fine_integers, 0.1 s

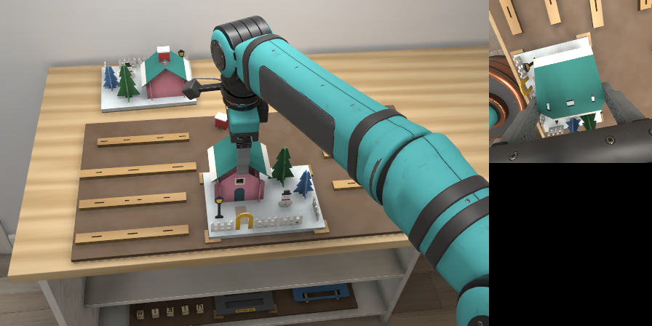R 574 411 137, 0 0 -100, 95 30 0, 84. Camera -108 299 841, 67 10 -73, 18 -98 3
57381,41118,13673,18553,25323,54,8357

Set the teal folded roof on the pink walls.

57320,41238,12169,18571,25345,59,8270
